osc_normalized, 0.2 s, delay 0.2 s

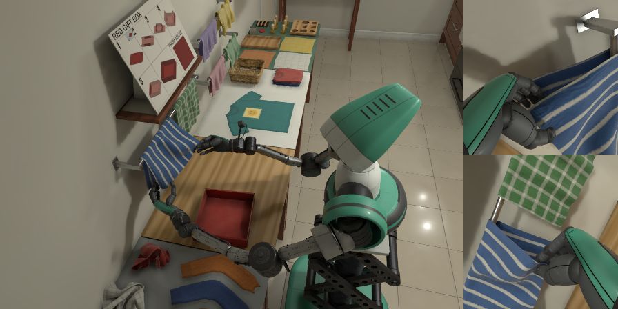R 674 -108 315, 72 69 11, 69 -68 -23, 0, tips 14 45 124, 22 51 126, 2 48 124, -12 47 122, -28 49 110. L 759 91 263, 28 -93 25, -96 -27 7, 50, tips 15 -14 124, 21 -79 126, 4 -79 125, -12 -79 122, -27 -82 109. Base. Camera 189 921 1303, 23 -69 -68, -96 -26 -6

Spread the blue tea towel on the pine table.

[0.000, 0.000, 0.000, 0.000, 0.000, 0.000, 1.00, 0.000, 0.000, 0.000, 0.000, 0.000, 0.000, 0.000, 0.000, 0.000, 0.000, 0.000, 0.000, 0.000, 0.000, 0.000, -0.001, -0.004, 0.000, 0.000, 0.000, 0.000, -0.04, 0.000, 0.000, 0.000, 0.000, 0.000, 0.000, 0.000, 0.000, 0.000, 0.000, 0.000, 0.000, 0.000, 0.000, 0.000, 0.000, 0.000, 0.000]
